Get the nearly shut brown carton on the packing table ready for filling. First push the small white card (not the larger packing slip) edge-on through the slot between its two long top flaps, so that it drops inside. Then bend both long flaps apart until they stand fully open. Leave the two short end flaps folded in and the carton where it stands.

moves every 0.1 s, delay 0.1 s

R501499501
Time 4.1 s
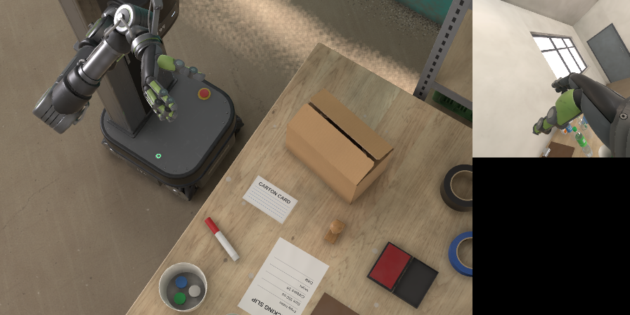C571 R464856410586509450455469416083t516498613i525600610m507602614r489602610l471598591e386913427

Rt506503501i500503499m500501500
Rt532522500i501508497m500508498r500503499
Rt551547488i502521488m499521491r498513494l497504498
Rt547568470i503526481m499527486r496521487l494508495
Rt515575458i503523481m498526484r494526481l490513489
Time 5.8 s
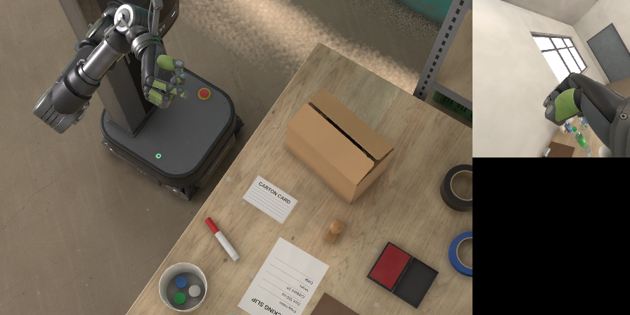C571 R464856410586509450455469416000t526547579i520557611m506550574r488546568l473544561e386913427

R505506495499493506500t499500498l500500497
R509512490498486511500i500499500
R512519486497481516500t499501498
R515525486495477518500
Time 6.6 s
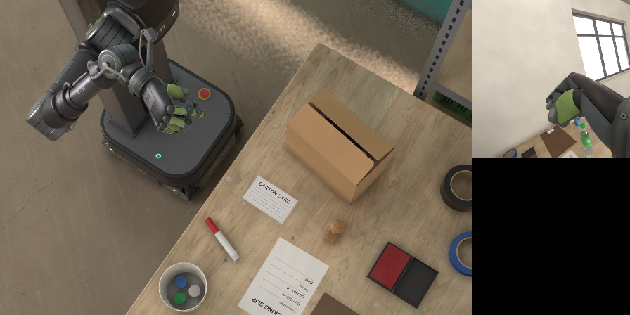C571 R472871403593535485503454411000t523546576i521553610m506550570r488546564l473544558e377927427

R513536496491482509500
R513537497491483507500
R513538498491484506500
R512538498491486505500
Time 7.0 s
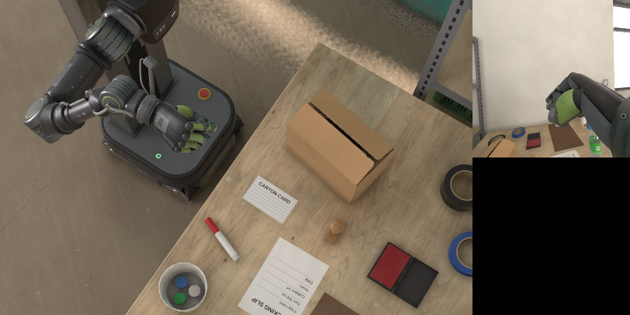C571 R478886402588547504532446422000t523546576i521553610m506550570r488546564l473544558e374934429

R511538499491488504500
R510538500491489503500
R509538500491491502500
R509538500491492501500
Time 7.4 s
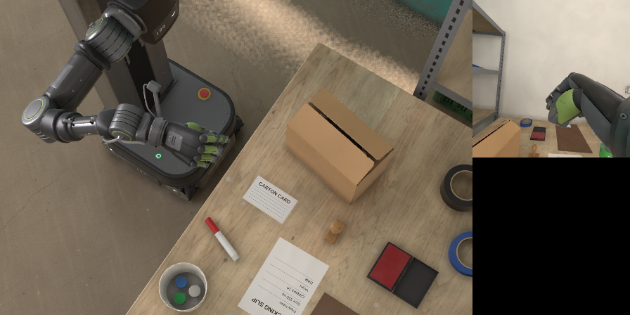C571 R482902401584552513548439437000t523546576i521553610m506550570r488546564l473544558e371939431

R509537501492494501500
R509536501492495501500
R508536501492496500500
R507536500492498500500
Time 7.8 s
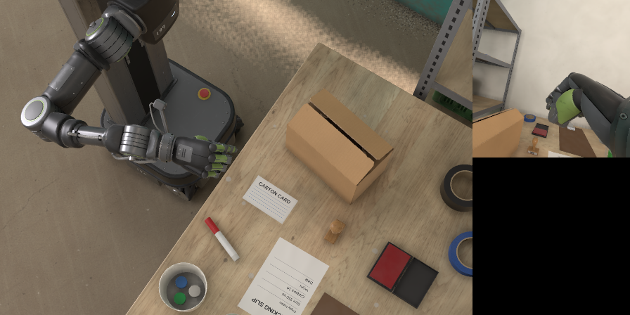C571 R485917401582555515554433449000t523546576i521553610m506550570r488546564l473544558e369943433

R507536500492500500500
R507535501493501501500
R506534501493502502500
R505533501493503502500
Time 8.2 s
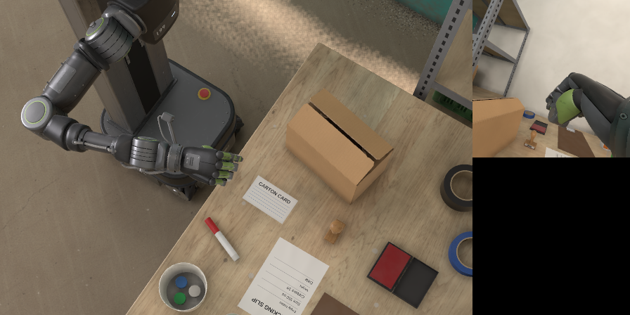C571 R488932400582557510555428457000t523546576i521553610m506550570r488546564l473544558e368946434

R505533500493505503500
R504530500494505503500
R503523502495504503500
R502517502496504503500
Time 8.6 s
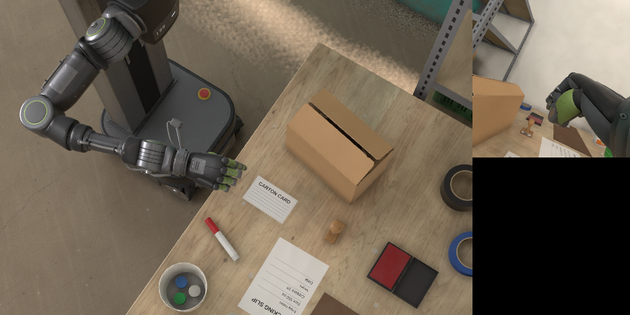C571 R490946399580560500555427460000t523546576i521553610m506550570r488546564l473544558e367945435

R502516502497504504500e501508501
R502520501496506505500e504524504
R503526502495507507500e505533507
R503530504494507510500
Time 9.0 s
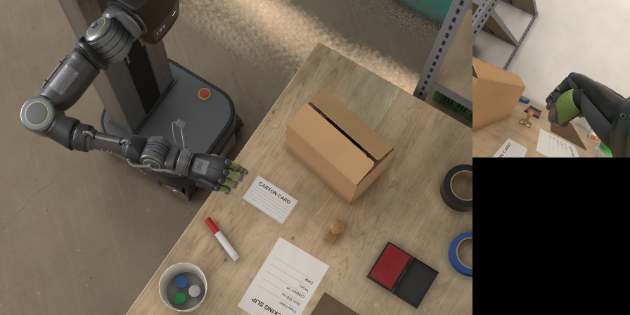C571 R490954399576564492557428461000t523546576i521553610m506550570r488546564l473544558e367948436

R502532506494507513500
R499531508494507515500
R498530510494506516500
R497525511495504515500
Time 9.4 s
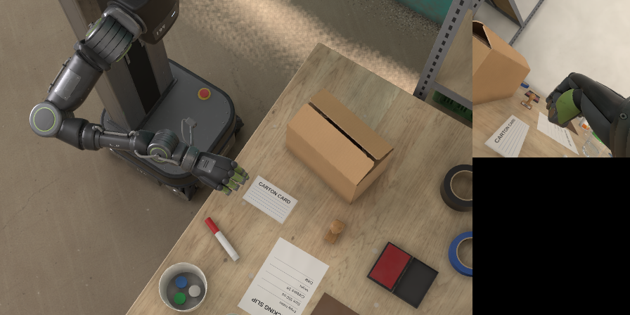C571 R490966401564575480564435460000t523546576i521553610m506550570r488546564l473544558e370959439

R498518510497502513500
R499510507498501509500
R500504504
hold
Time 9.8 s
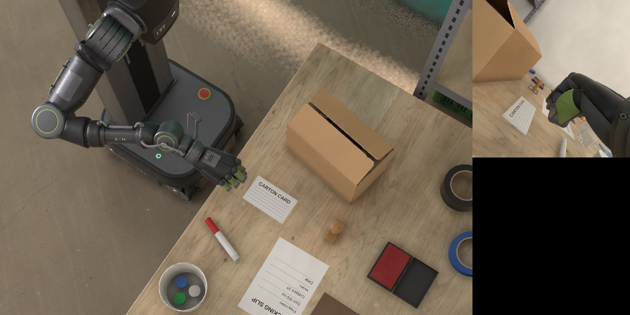C571 R489975404548583474573445460000t523546576i521553610m506550570r488546564l473544558e371958437

hold
hold
hold
hold
R501499501
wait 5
Re499495498
Re498485494
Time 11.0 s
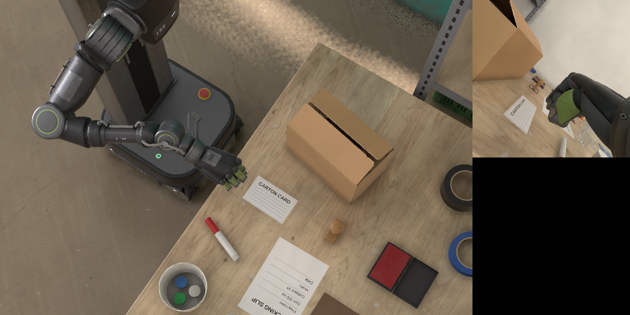C571 R489975405548584474574445460000t523546576i521553610m506550570r488546564l473544558e371958437

Re498478492
Re499477492
Re500478493
Re500483495
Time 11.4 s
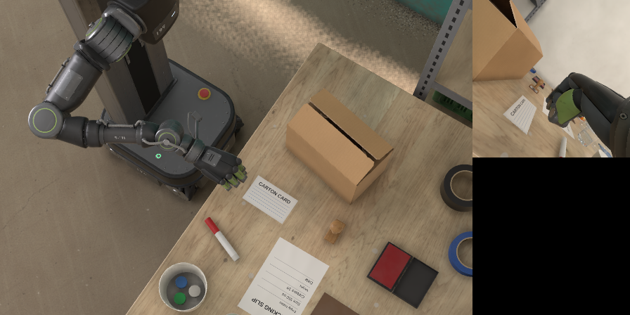C571 R489975404548584474574445460000t523546576i521553610m506550570r488546564l473544558e370951435

Re500485496
Re501485496
Re502485496
R502501501500499500500
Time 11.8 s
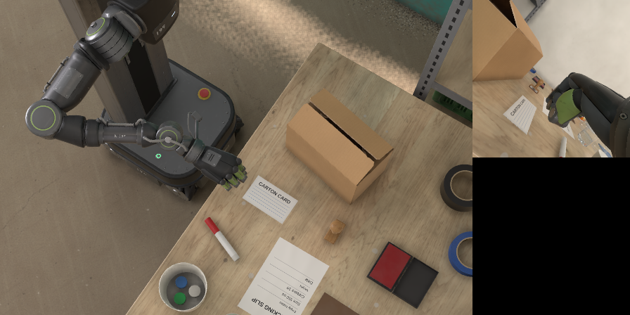C571 R489975405548584474574445460000t523546576i521553610m506550570r488546564l473544558e370944433

R505504499499496501500
R510508496498492502500
R515513494497487503500
R518516492496484504500
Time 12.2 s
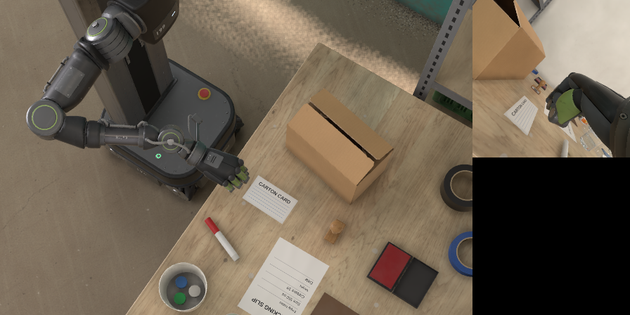C571 R491977404548584475576446465000t523546576i521553610m506550570r488546564l473544558e372940431

R519516492495483504500
R520516493496483503500
R520517494496483503500
R519515492495483503500e543468488
